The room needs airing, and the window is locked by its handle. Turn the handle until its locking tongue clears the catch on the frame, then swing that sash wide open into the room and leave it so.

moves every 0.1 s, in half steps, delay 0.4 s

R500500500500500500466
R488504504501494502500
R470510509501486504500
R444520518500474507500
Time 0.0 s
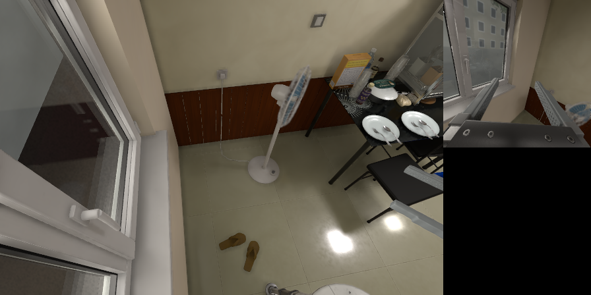C554 R590588296423507564564495577080e606590177

R423526523500464507500
R408530523502458506500
R400532522503456505500
R392534517505456504500
R387536516505456504500
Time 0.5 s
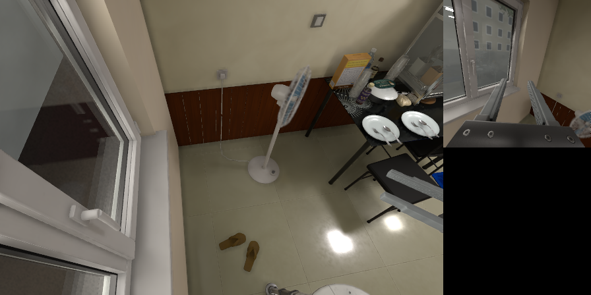C554 R585590297418505557557496582046e609587180

R382538513504458499500
R380538511507462495500
R379536505507466493500
R379536502506468488500
R378538500504472485500
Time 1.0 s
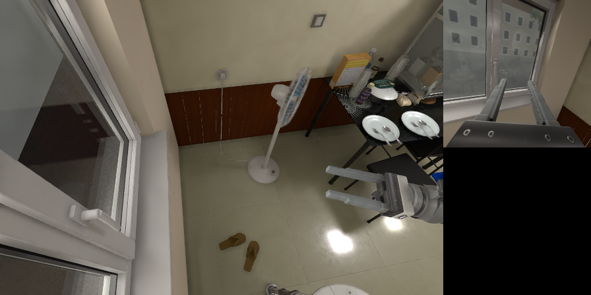C554 R558599303402500522522495597046e616578204

R378538498505476482500
R379538492504480478500
R381538491503484473500
R380538489501490470500
R380538489499494467500
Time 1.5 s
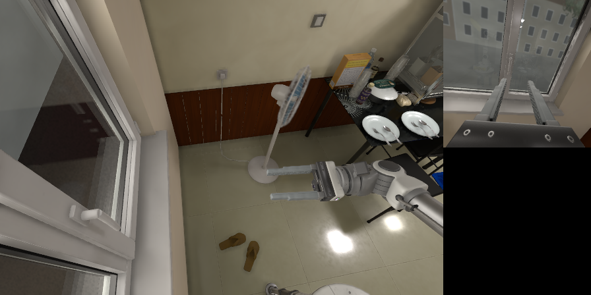C554 R529608305401509495494490599046e614575227

R380538487497498465500
R382538485497500468500
R382538483496502473500
R383536480495504479500
R383536480497504485500
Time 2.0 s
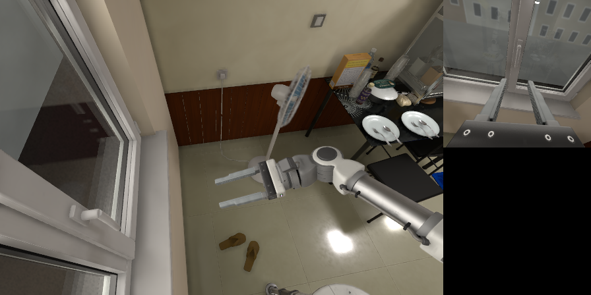C554 R501617302406531483480493598046e606577242

R382536478499504491500
R382536478
R382538475
R384540474
R384544474
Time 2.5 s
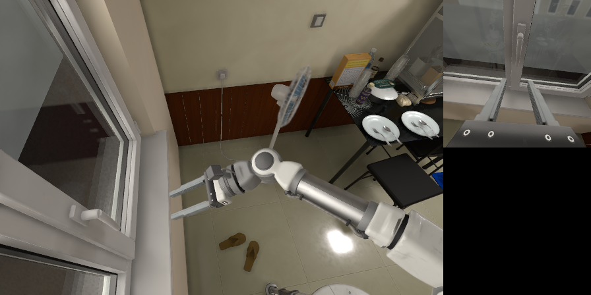C554 R475625298413547482480500598046e593582253

R393542477
R410538480
R434530486
R451524490
R470516496
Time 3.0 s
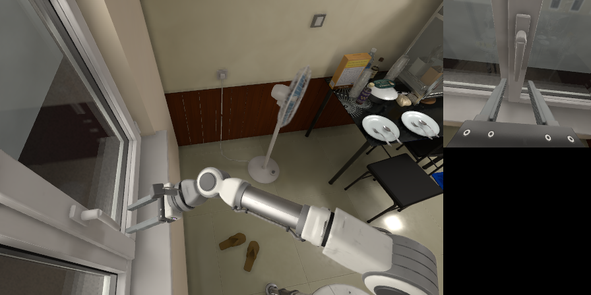C554 R444635292414548483480500598046e575592261

hold
hold
hold
hold
R500500500500500500460
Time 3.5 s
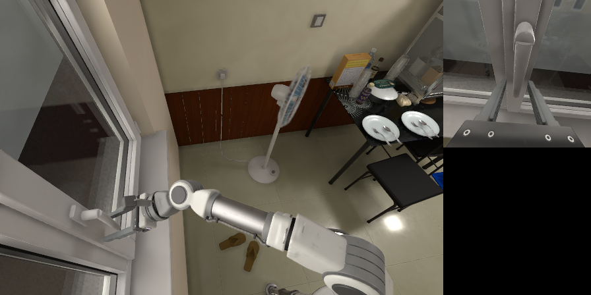C554 R431642289414548483481500598046e562601263

R500500500500500500460
R500500500500500500460
R500500500500500500471
hold
hold
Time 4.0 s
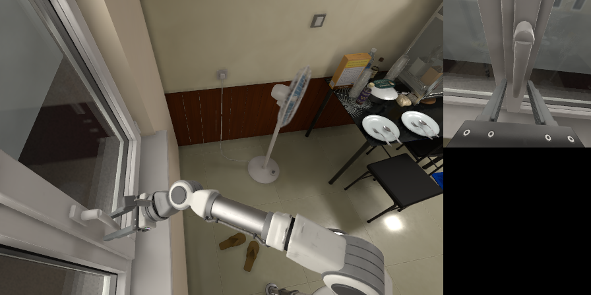C554 R431642290414548483481500598036e562601263

R500500503503500500500
R498498511511500502500
R497498520522500504500
R494496533537500508500
R490494549549502510500
R488490562554502511500
R487484568554504511500
R488480567555504512500
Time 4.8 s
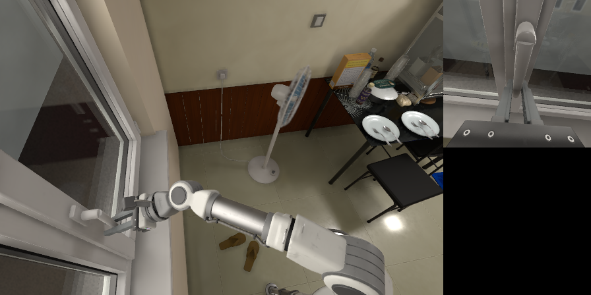C554 R431642289414548484481499598017e562601263

R488474567555504512500
R489468564555504512500
R488464562555504512500
R490460559554504514500
R490456556552504512500
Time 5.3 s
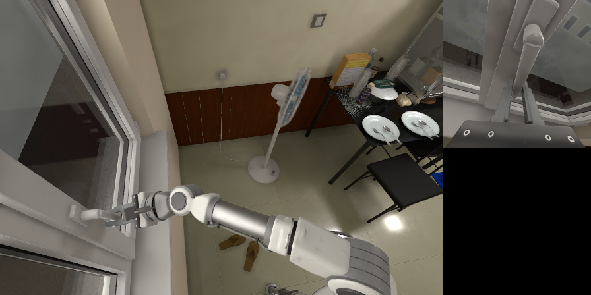C554 R430641296411546499480464591018e563600262

R491450553554504514500
R491446550554504514500
R492442545554504514500
R493440542552504515500
R494436536552504515500
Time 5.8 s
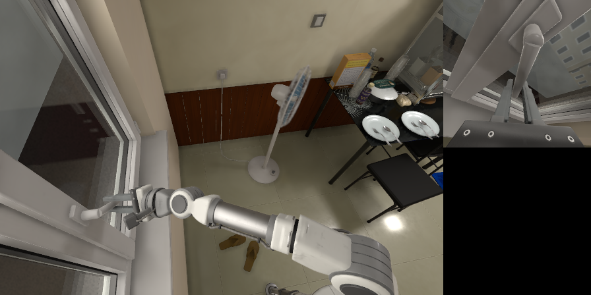C554 R428637304409539512483436574018e564600263

R494432533552504515500
R495430528555502515500
R496428522555502515500
R497426517553502516500
R498426511552500515500
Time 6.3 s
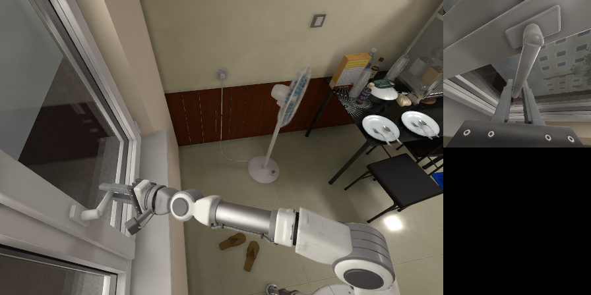C554 R427629311407525526488411544018e567601268

R500430507548500515500
R500436503539500514500
R501448502
R500450500517500510500
hold
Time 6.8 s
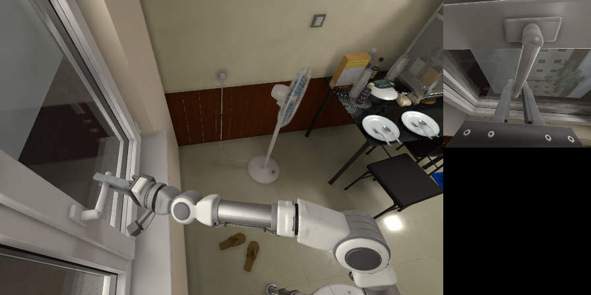C554 R427620315406509532494401509018e570604275

hold
R502464499
R511470502502498506500
R523476505496494505500
R546486514492488503500
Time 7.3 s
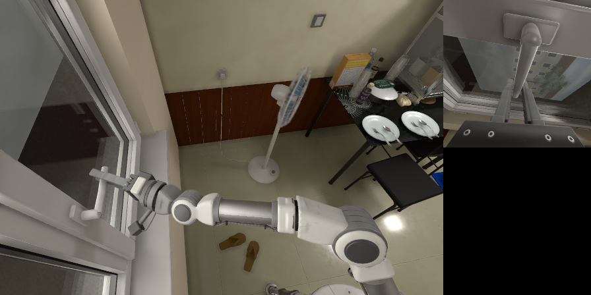C554 R426616315405501533497400494018e570605277

R568492520494482502500
R588494528496476501500
R600494537498474501500
R602494543498472501500
R598494548498472501500
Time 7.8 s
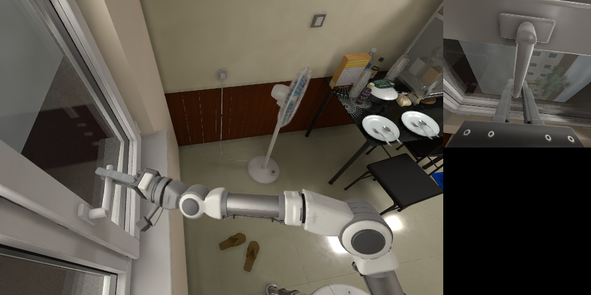C554 R431616316404503527497400499017e575605281

R588494548498476501500
R576492545498480501500
R558492537500484500500
R545492529500488500500
R529492521500492500500
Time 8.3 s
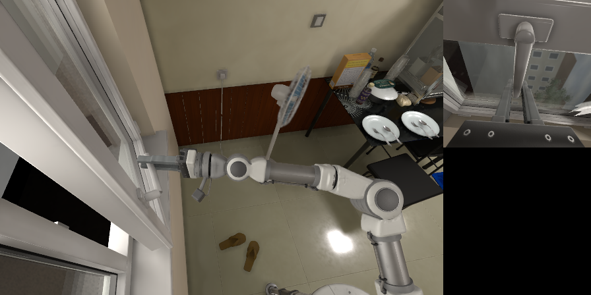C554 R452616324400503507497400500016e600620303

R519492513498496501500
hold
hold
R500492500
hold
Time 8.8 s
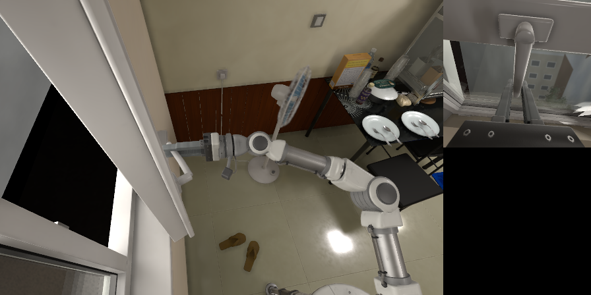C554 R467616333400503491497400499016e609632310

hold
R502492499500500500500
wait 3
R502500499500500500530
hold
hold
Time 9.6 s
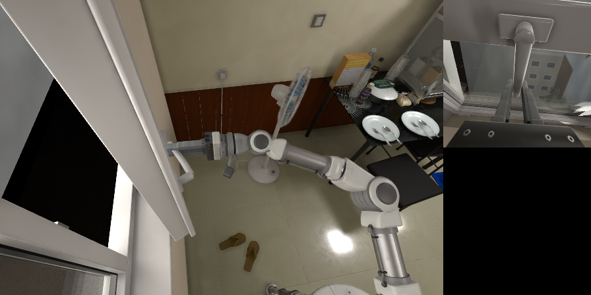C554 R467616334400503491497400499016e609632310

hold
hold
R500502500
R509502499498502501500
R532502497493510505500
R564502489489518508500
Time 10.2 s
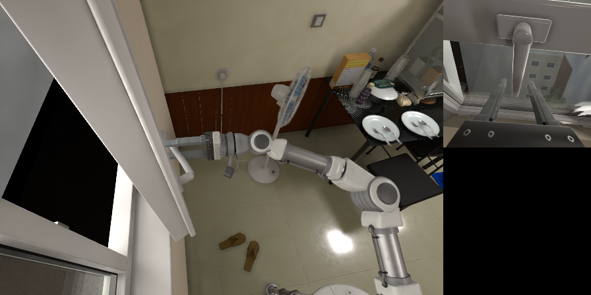C554 R468615333400503491497400499046e609632310

R588504475484524509500
R597508456481528508500
R593516437480530507500
R578524423478530503500
R557536411477530502500
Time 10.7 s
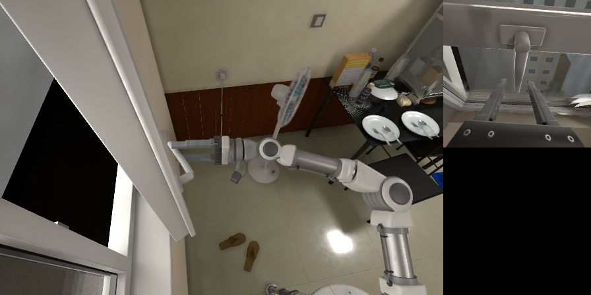C554 R473616333400500497500400503046e617631310

R532546404476530497500
R508556401477530495500
R484562408477530492500
R463568416476530490500
R450568425476532487500
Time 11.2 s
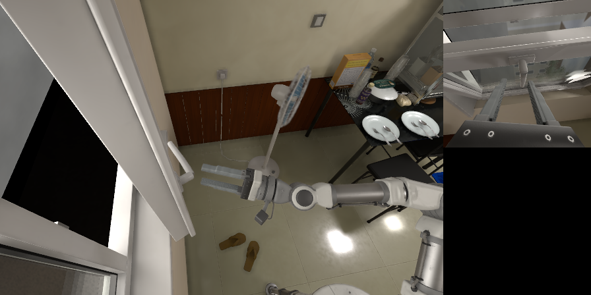C554 R494621315403497524508403521046e640618298

R439566435477532485500
R435560443478532483500
R430560449477532482500
R429558455478530479500
R429560462478530479500e369524480
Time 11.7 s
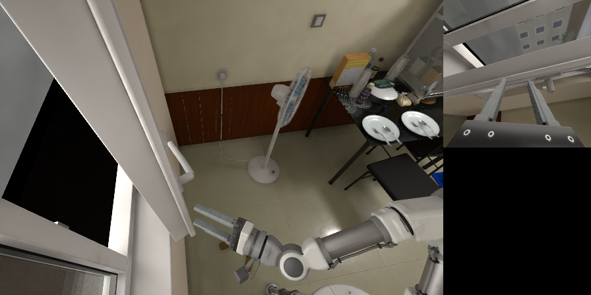C554 R487636295412510546509408537046e623598285

R430560471479530478500e374542491
R431564485481528477500e377554496
R434560500483528473500e387558492
R441556524484528474500
R453546541485528476500
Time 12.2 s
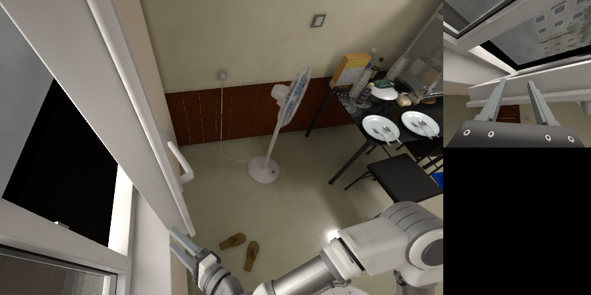C554 R471650285430532563507414551046e590593275

R468534545488522479500
R481520535491516484500
R492508520
hold
hold
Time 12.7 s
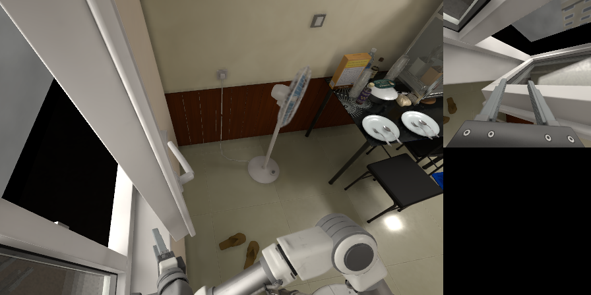C554 R457663289454553571503421561046e565607274

hold
R511500505
R522500511500502500500
R537498521501504502500
R544498525500504503500
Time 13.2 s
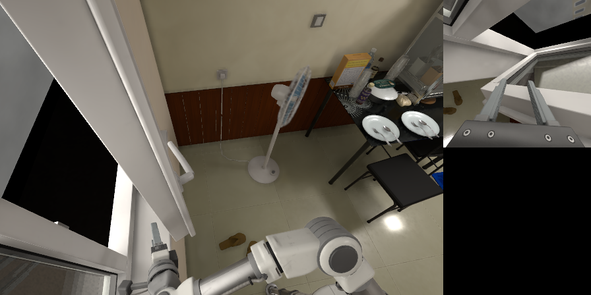C554 R455665293461557572502423563046e560611274

R556500531500506503500
R570500541497508502500e556476524
R579500550498508501500e566474524
R581500556497508502500e573472524
R583500562498508504500e574470519
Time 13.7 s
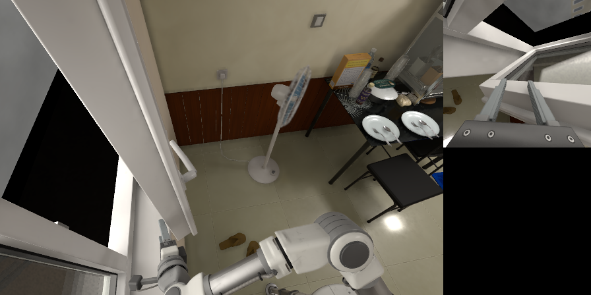C554 R462665296461557572504423563046e564608275

R582498564498508504500e575474516
R579500567500508503500
R574500567500508503500
R572500571498508504500
R572498574497508502500
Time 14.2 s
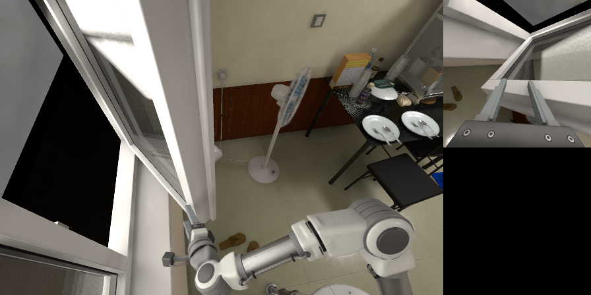C554 R479665306464557574509424564046e580602280

R570498578497510502500e561492511
R565500579500510503500e555498512
R561500579498508504500e551502513
R558500582498508504500e549502510
R556498586498508504500e545506512
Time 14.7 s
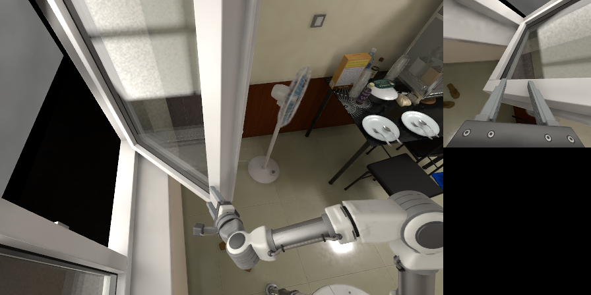C554 R498665324467558575516425564046e597597282

R554500587500508503500e539510514
R551500589500508503500e536514516
R546500590500508503500e530516518
R542500588498508504500e524518520
R537500584498508504500e519520521
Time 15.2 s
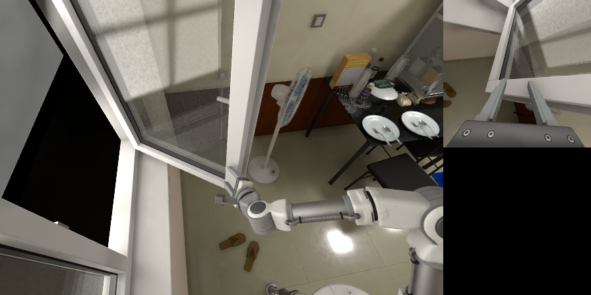C554 R513665343470558576523427564046e610597285

R534500579500508503500e515520521
R529500572500506503500
R525500566500506503500
R523500560
R518500553501504502500
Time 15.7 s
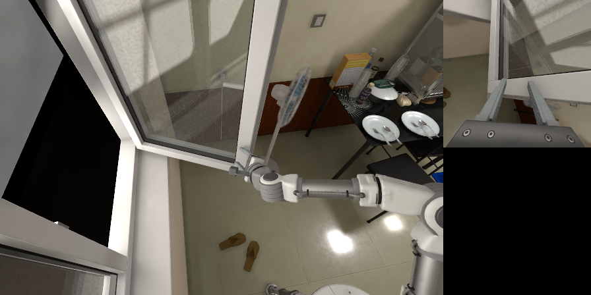C554 R523665364474558577528428564046e617600289

R515500548501504502500
R512502541500504503500
R509500537
R509500530500502500500
R508502526500502500500
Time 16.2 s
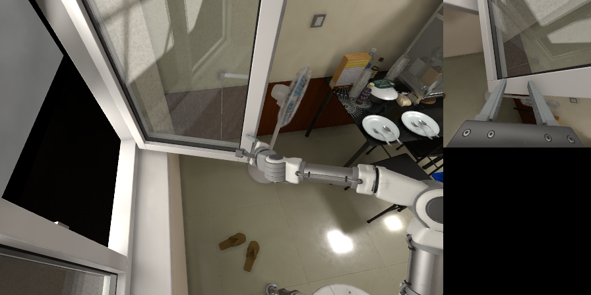C554 R529665378476558578532429563046e619605293

R505502518
R505500514
R501498509
R501500504
hold
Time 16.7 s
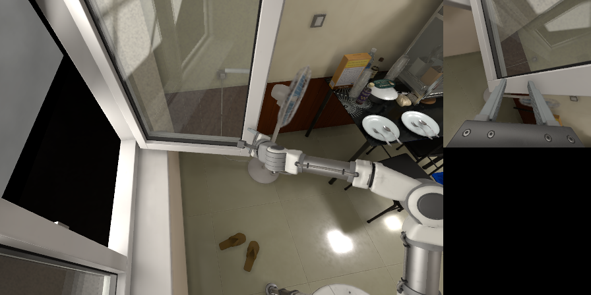C554 R531665385477558578534429562046e619608296

hold
hold
R503490473500502500534e512488489
R508478445
R512464416
R515458406
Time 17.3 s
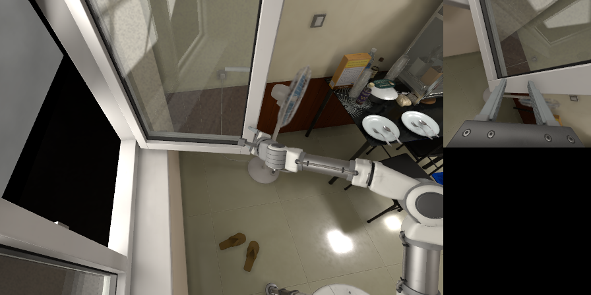C554 R532665388477558578534430562046e619609296

R517456402
R519452406e526444430
R518454414
R515462431
R509478457
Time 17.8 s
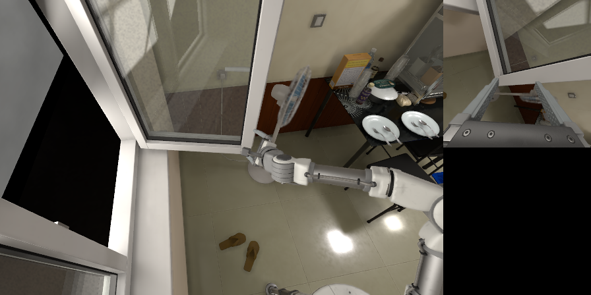C554 R534659372478557579535429562080e622601289

hold
hold
hold
hold
hold
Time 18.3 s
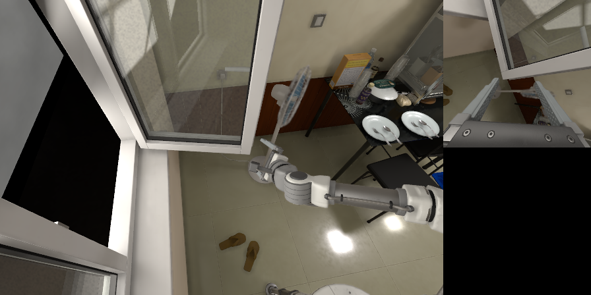C554 R537650355478557579535429562080e627589274

hold
hold
hold
hold
hold
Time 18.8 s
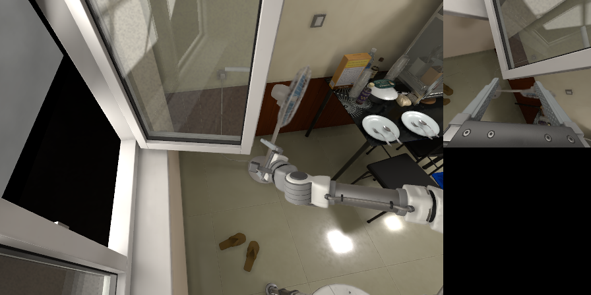C554 R537650356478558578535430562080e627589273

hold
hold
hold
hold
